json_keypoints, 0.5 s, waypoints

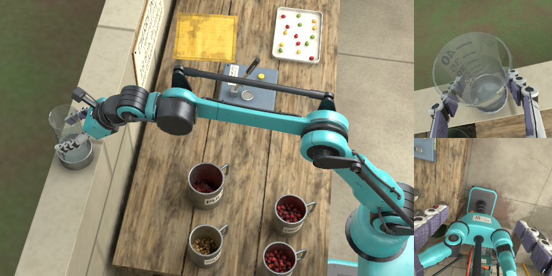R 426 65 1560, 0 0 -100, 0 -100 0, 116. L 51 1017 1357, 1 72 -69, 100 -2 0, 70. Camera -671 578 2613, 52 6 -85, 15 -99 2
{"right": {"points": [426.3, 64.9, 1680.4, 426.1, 132.8, 1560.3, 426.0, -3.2, 1560.4]}, "left": {"points": [49.2, 929.9, 1440.0, 95.5, 1015.7, 1356.8, 5.8, 1017.6, 1357.3]}}

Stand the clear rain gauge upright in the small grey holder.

{"right": {"points": [426.4, 66.5, 1680.2, 426.3, 134.4, 1560.1, 426.3, -1.6, 1560.2]}, "left": {"points": [49.9, 928.9, 1439.3, 116.6, 1014.2, 1355.9, -14.3, 1016.9, 1356.6]}}
